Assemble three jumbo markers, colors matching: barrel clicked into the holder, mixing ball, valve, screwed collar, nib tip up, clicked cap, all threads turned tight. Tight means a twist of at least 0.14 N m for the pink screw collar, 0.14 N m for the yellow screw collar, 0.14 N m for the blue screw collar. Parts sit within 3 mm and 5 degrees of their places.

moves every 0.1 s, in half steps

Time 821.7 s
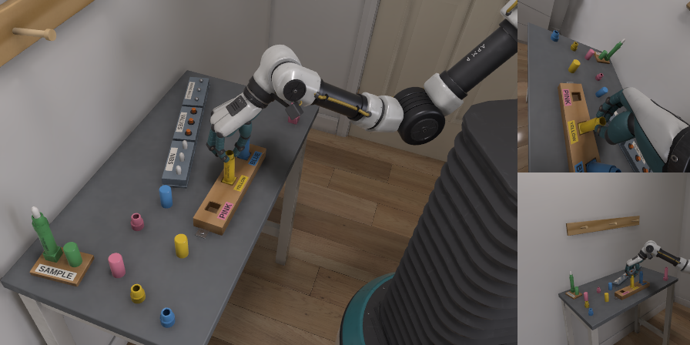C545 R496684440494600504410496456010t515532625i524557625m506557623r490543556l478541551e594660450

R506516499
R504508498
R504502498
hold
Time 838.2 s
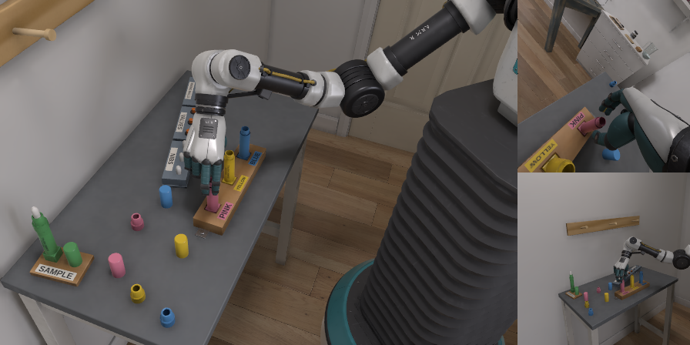C545 R488682419496600495495495400039t515520624i523574626m506574625r490541565l478540558e564653462

R502464498
R502468500l501500501
R504476500
R502484500
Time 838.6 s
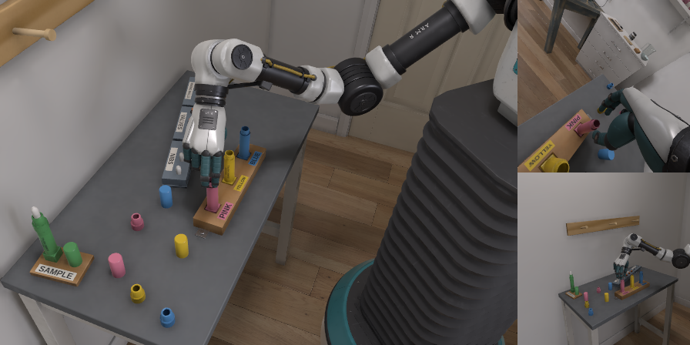C545 R488677419496600495495495400039t515520624i523574626m506574625r490541566l479539559e563652462

hold
hold
hold
Rt500499500i500501500m500499500
Rt500492501i499509501m500491496
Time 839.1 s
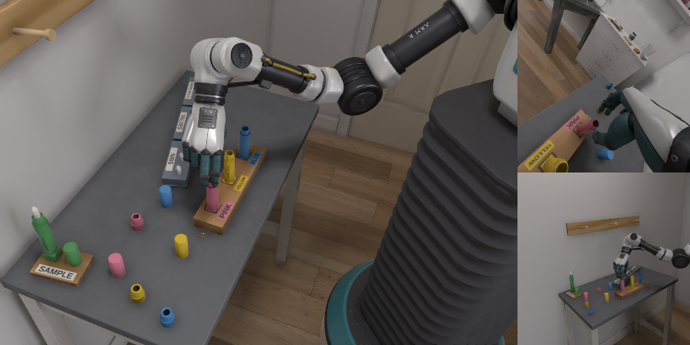C545 R488677419496600495495495400040t515519624i523575626m506574625r490541566l479540559e562652462

Rt500481501i496521501m499476479
Rt500473500i494527499m500471459
Rt500476498i493522497m501480459
Rm501493475
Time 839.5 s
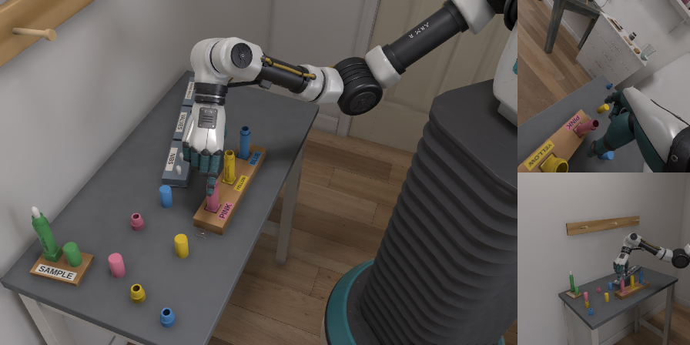C545 R488677419496600495495495400067t515491624i516604624m506543582r490541566l479540559e562652462

Rm501498491
Rm500500495
Rm500501496
Rm500501497
